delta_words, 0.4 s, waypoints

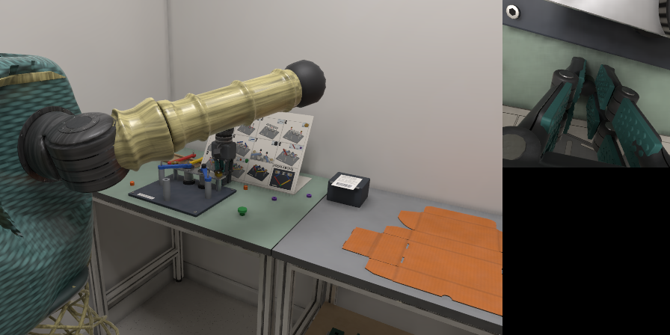R -91 541 1354, 0 100 0, -85 0 53, 14. Base. Camera 563, 1 34 94, 100 -3 0

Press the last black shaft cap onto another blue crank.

R left 1 up 12 close 14 B500500500
